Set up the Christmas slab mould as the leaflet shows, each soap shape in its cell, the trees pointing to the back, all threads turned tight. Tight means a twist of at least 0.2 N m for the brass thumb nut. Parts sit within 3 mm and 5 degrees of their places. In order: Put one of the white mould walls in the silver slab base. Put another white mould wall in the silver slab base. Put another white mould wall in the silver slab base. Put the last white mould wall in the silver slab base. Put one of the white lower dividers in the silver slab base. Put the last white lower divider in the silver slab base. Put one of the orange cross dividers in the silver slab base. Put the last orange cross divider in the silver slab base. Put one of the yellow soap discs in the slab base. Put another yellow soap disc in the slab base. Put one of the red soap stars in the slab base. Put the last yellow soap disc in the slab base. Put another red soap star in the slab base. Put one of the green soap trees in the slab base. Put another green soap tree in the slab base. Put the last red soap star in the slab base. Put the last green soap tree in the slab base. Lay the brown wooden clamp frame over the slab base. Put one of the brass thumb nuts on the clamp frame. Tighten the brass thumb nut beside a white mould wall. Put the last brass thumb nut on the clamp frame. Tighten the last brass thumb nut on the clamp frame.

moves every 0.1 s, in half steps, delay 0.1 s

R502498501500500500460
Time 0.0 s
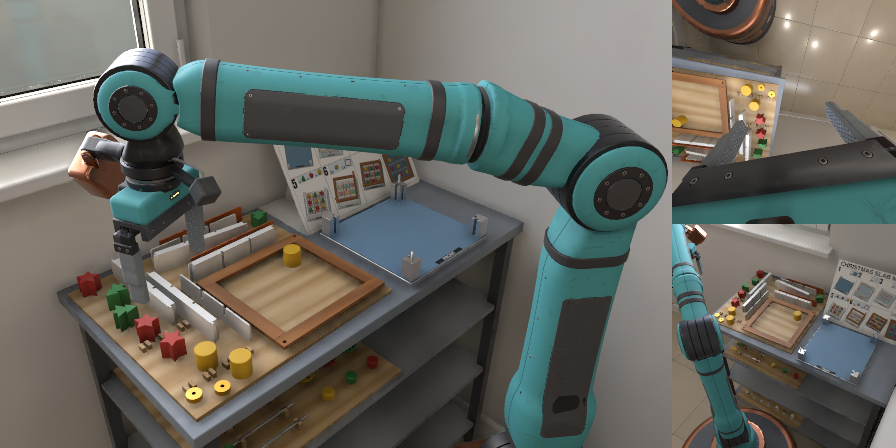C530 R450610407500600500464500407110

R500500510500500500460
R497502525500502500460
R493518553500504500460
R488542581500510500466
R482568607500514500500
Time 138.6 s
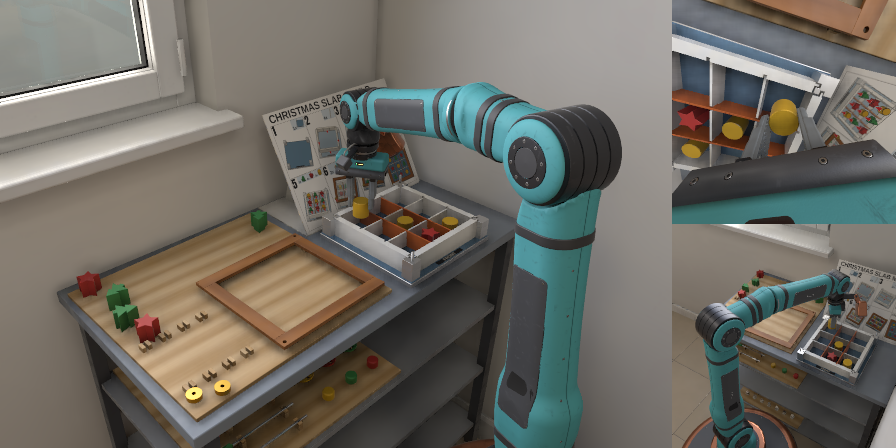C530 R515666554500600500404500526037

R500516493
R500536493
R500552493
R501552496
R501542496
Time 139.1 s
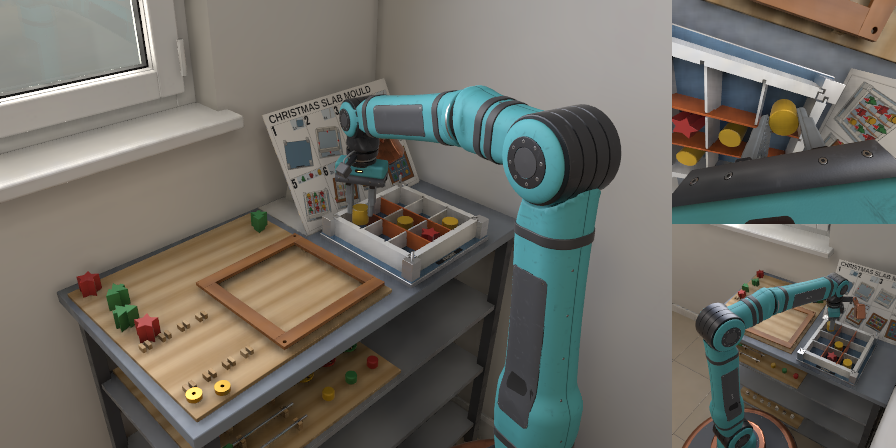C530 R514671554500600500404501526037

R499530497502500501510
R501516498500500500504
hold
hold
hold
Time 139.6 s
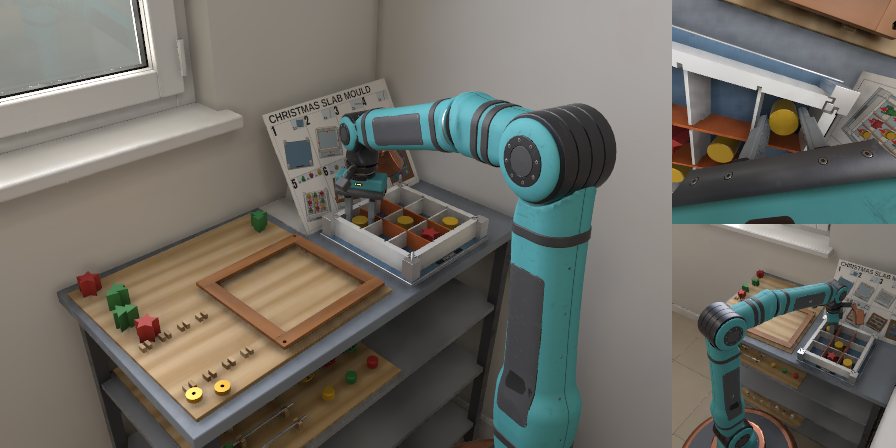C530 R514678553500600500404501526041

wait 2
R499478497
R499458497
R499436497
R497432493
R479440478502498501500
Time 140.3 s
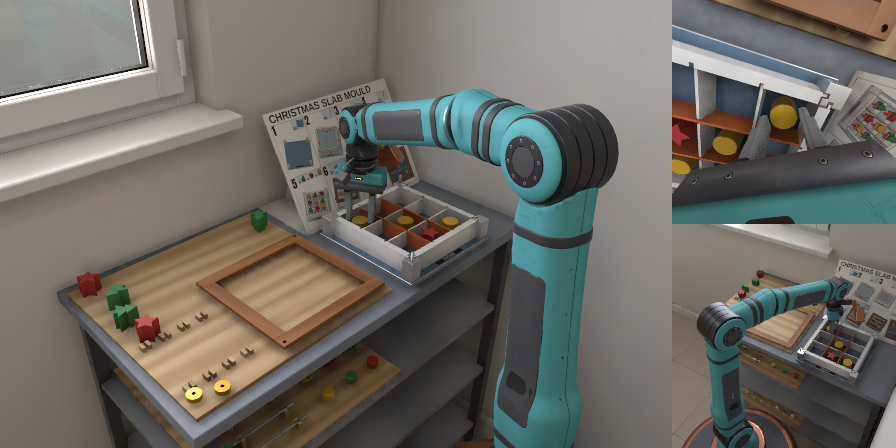C530 R514673553501600500404501526041

R456456455500494500518
R425472426500488500500
R402482403500482500500
R386490390499478502500
R381492384499474502500
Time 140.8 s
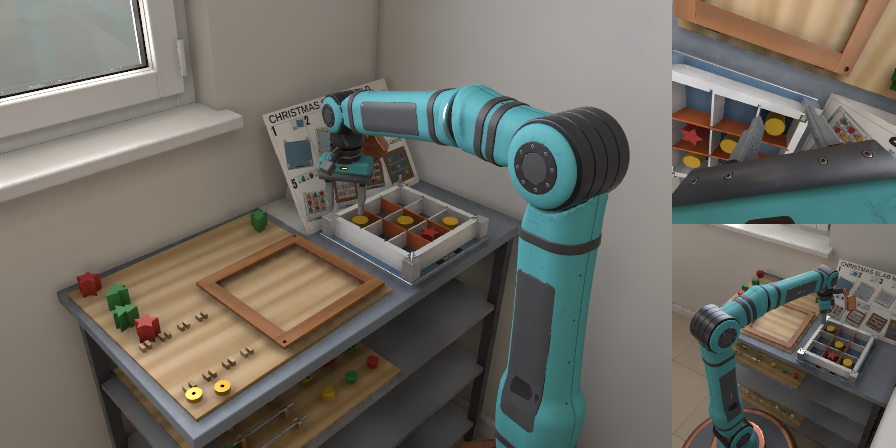C530 R503664543501600500402501521059

R379496383499472502500
R379498383499470502500
R379500383499470502500
R378500384499468502500
R376500383499466502500
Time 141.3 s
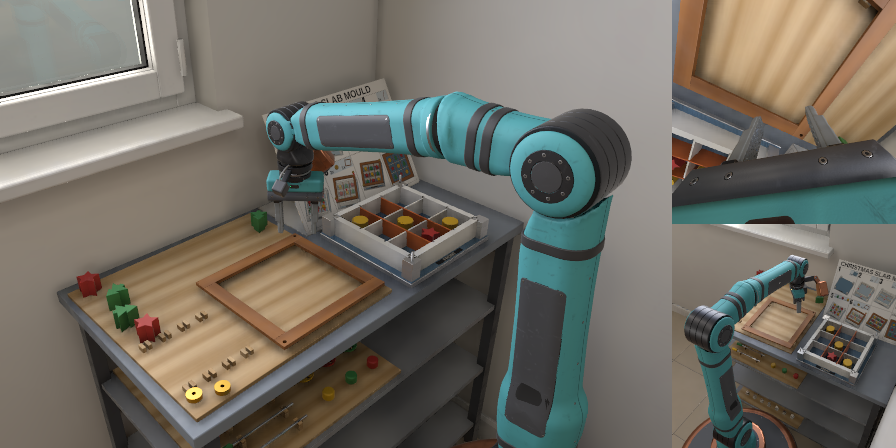C530 R478664519501600500400501501059

R376498383499466502500
R378498382499466502500
R379498383499468502500
R379500383499468502500
R378498384499470502500
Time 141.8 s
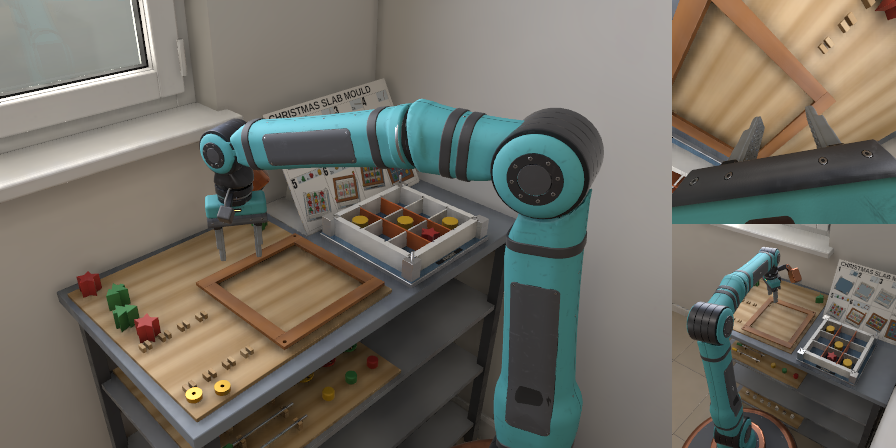C530 R452664495501600501403501476059

R378502384499472502500
R380504386499476502500
R390508395499480502500
R404512407497484501500
R428516431497488501500
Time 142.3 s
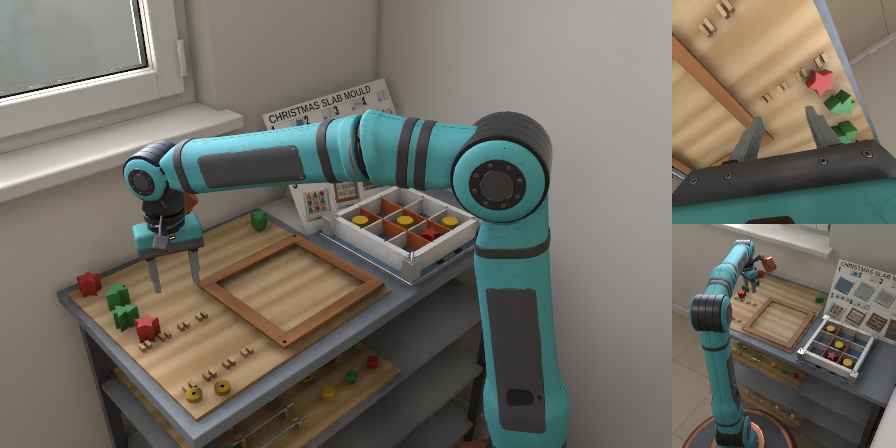C530 R426665471501600501409501458059

R452518453
R477512477
hold
R498500499499500502500
hold
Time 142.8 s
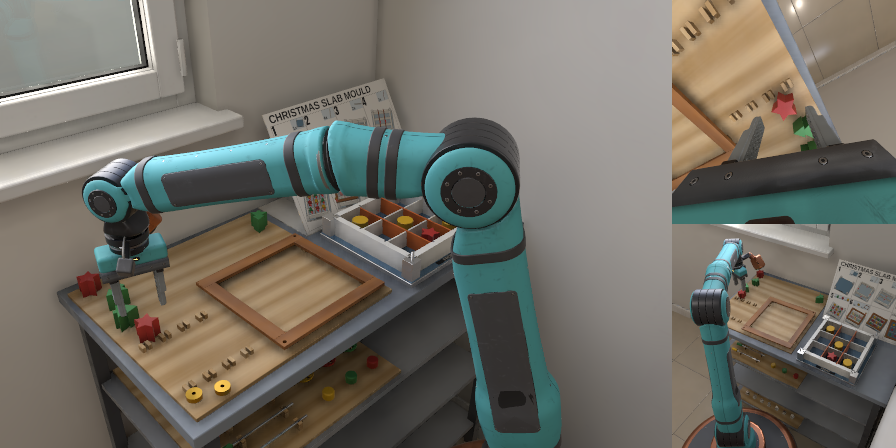C530 R416668461501600500412501453059

hold
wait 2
R503496502
hold
hold
R502498501
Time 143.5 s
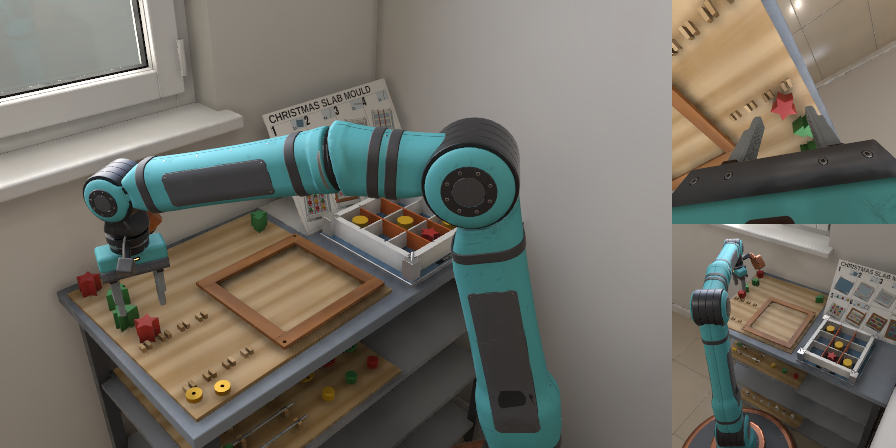C530 R416668461500600500412500453059

hold
hold
R502526501
R503552502
R503568502
R503560502500500500482
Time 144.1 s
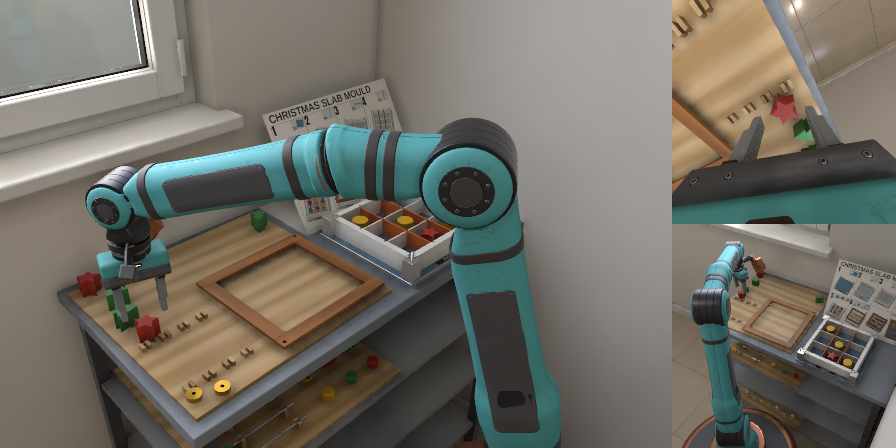C530 R416673461501600500412500453059

R504536501
hold
R504502501
hold
R502498501500500500491
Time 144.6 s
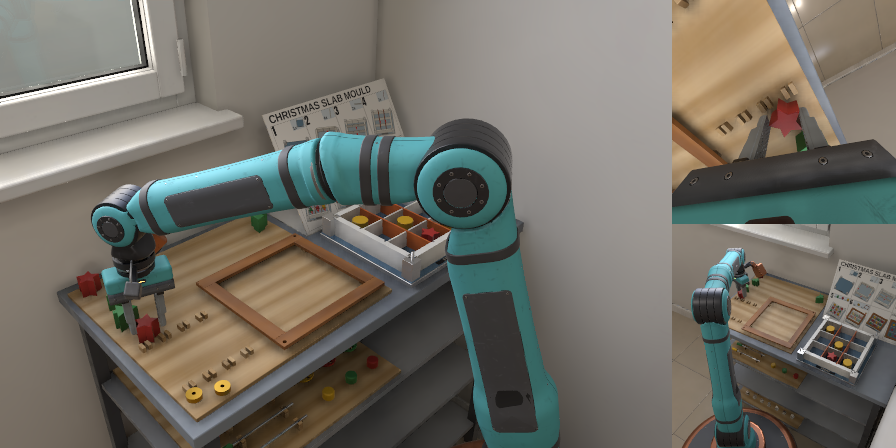C530 R416680462500600500412500453041

hold
hold
R503498499
hold
R503498499500500500490
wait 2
R503480502
R508464506
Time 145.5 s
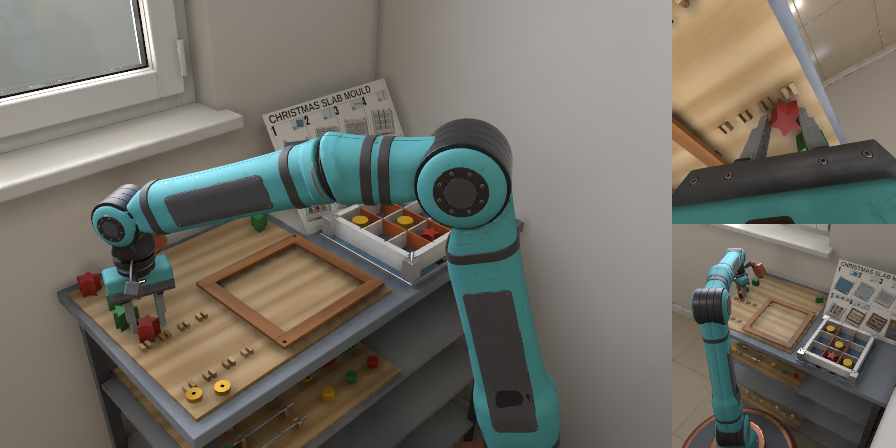C530 R416680462501600500412500453039

R527452524
R550454547502504501500
R580462574500508500500
R601470594500512500500
R614478605500512500500
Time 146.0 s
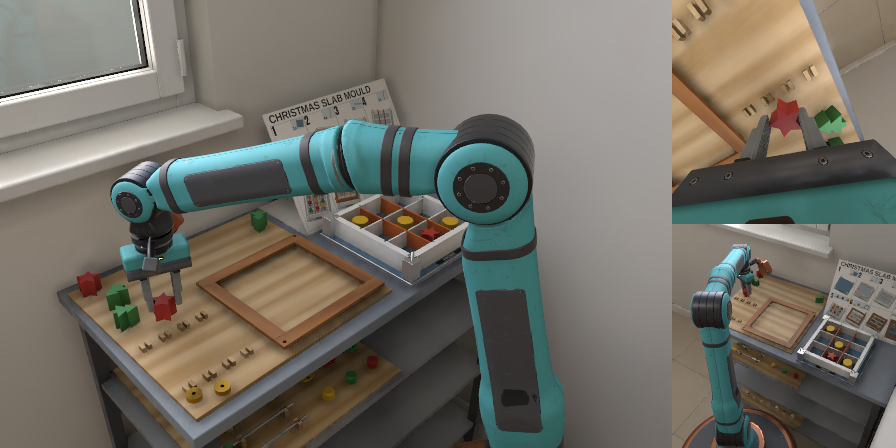C530 R425672470500600500411500455039

R618484611500514500500
R620486612503516499500
R618488611503518499500
R618490611503518499500
R618490611501518498500
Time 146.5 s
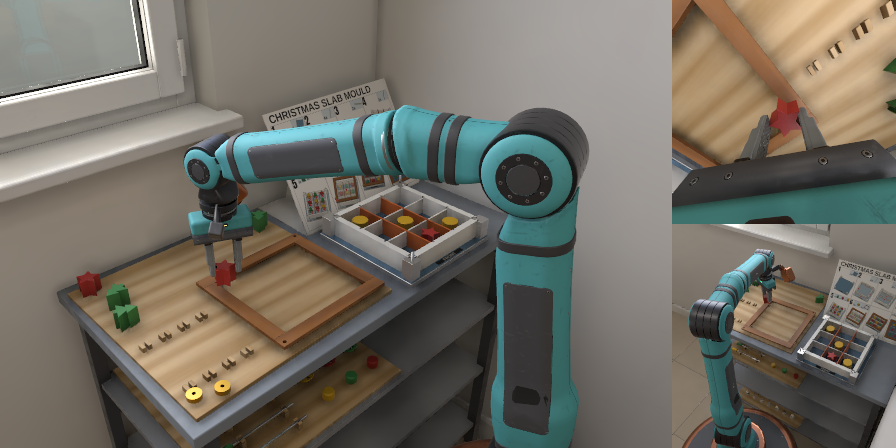C530 R450669493500600500406499466039

R618490611501520498500
R618490611501520498500
R618490611501520498500
R620492612501520498500
R621490610501520498500
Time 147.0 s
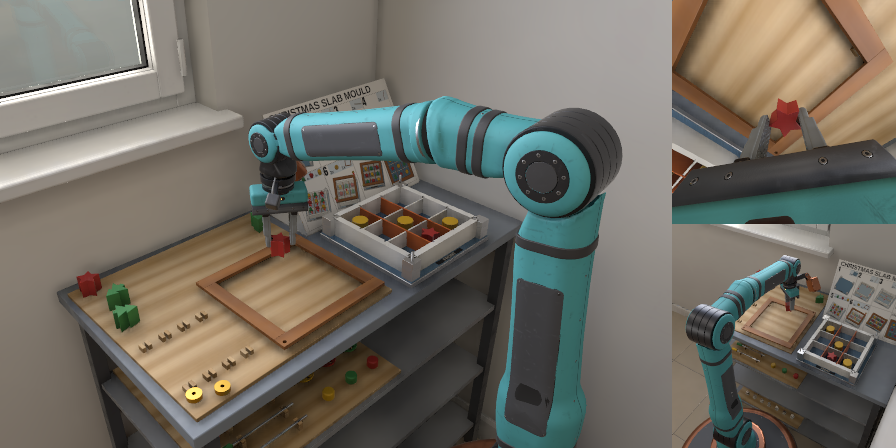C530 R474667517499600499402499480039

R621490610501520498500
R619488609502520497500
R618490611502520497500
R618490611502520497500
R618490611503520499500
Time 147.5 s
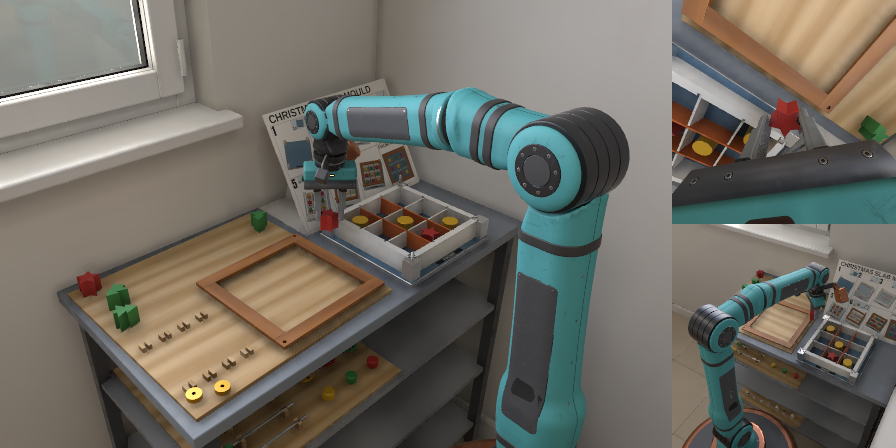C530 R499665540500600499400500494039

R618490611503518499500
R619490609501516498500
R618492611501516498500
R617494609501514498500
R606500600501512498500
